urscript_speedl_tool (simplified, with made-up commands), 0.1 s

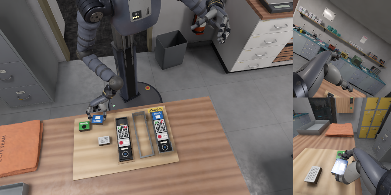R -255 939 474, -2 79 -61, -100 0 2, 52, tips 15 13 124, 24 79 125, 6 79 125, -10 40 60, -21 40 54. L 224 458 589, -68 23 -70, -66 24 72, 96, tips 15 12 123, 21 -106 124, 4 -106 125, -13 -107 122, -28 -104 102. Camera 1011, 1 84 54, 100 -1 0

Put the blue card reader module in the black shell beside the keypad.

right: speedl(in_tool([0.016, -0.025, -0.017, 0.40, 0.00, -0.52]), a=5)
right: rq_move(157)
right: set_thumb([-0.004, -0.026, 0.005])
right: set_index([0.003, 0.016, 0.000])
right: set_middle([0.002, 0.015, 0.001])
right: set_ring([0.000, 0.005, -0.012])
right: set_little([-0.001, 0.007, -0.013])
left: speedl(in_tool([0.000, 0.000, 0.000, 0.00, 0.00, 0.00]), a=5)
left: rq_move(0)
left: set_thumb([0.000, 0.000, 0.000])
left: set_index([0.000, 0.000, 0.000])
left: set_middle([0.000, 0.000, 0.000])
left: set_ring([0.000, 0.000, 0.000])
left: set_little([0.000, 0.000, 0.000])
